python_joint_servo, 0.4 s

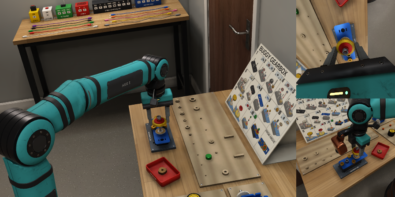R joints 13 -1 103 0 77 -42, 631 -134 111, 0 0 -100, -48 88 0, 54. Camera -428 -597 928, 77 36 -53, 37 -93 -10
arm.servo_j([0.232, -0.011, 1.806, 0.002, 1.345, -0.732])
arm.gripper.move(0.054)

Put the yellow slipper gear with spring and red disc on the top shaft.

arm.servo_j([0.232, -0.009, 1.824, 0.002, 1.325, -0.732])
arm.gripper.move(0.044)
